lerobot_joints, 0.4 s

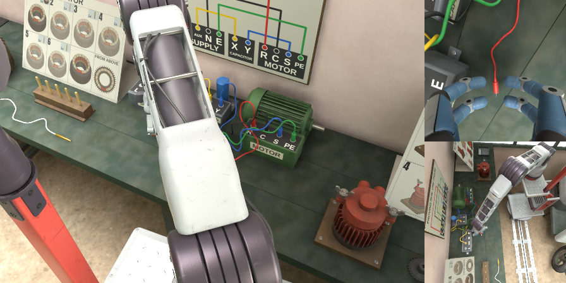R joints -38 66 80 0 34 -164, 708 395 42, 0 0 -100, -93 -37 0, 27, tips 19 -21 131, 18 21 131, -18 21 131, -18 -21 131. Torso joints 545. Base. Camera -11 -83 965, 59 26 -76, 37 -93 -2
{"j1.pos": -37.8, "j2.pos": 65.7, "j3.pos": 80.5, "j4.pos": 0.0, "j5.pos": 33.9, "j6.pos": -163.7, "grip.pos": 21, "thumb_x.pos": 18.6, "thumb_y.pos": -21.4, "thumb_z.pos": 130.9, "index_x.pos": 18.4, "index_y.pos": 21.3, "index_z.pos": 130.8, "middle_x.pos": -18.4, "middle_y.pos": 21.3, "middle_z.pos": 131.0, "ring_x.pos": -18.4, "ring_y.pos": -21.4, "ring_z.pos": 130.6, "t1.pos": 544.6, "forward.pos": 0.0, "left.pos": 0.0, "turn_left.pos": 0.0}

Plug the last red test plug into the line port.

{"j1.pos": -37.8, "j2.pos": 70.1, "j3.pos": 77.9, "j4.pos": 0.0, "j5.pos": 32.0, "j6.pos": -165.0, "grip.pos": 12, "thumb_x.pos": 18.6, "thumb_y.pos": -15.9, "thumb_z.pos": 130.9, "index_x.pos": 18.4, "index_y.pos": 14.8, "index_z.pos": 130.8, "middle_x.pos": -18.4, "middle_y.pos": 14.8, "middle_z.pos": 131.0, "ring_x.pos": -18.4, "ring_y.pos": -14.9, "ring_z.pos": 130.6, "t1.pos": 544.6, "forward.pos": 0.0, "left.pos": 0.1, "turn_left.pos": 0.0}
